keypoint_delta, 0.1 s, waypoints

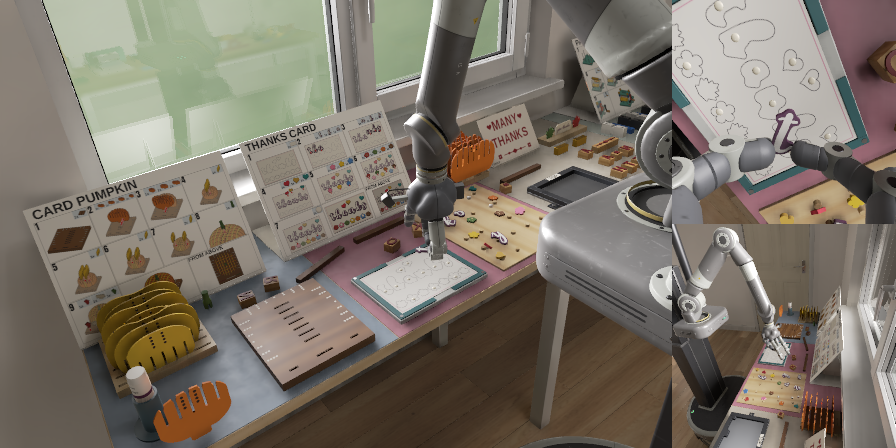R 142 633 942, 0 100 6, -6 -6 100, 12, tips 0 -20 158, 30 109 169, 0 15 160, -30 105 171. Base. Camera 701, -5 51 86, 99 10 0

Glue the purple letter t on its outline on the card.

R458501472497499511510501487t500503498i500500500m500496498r500500500 B500500500
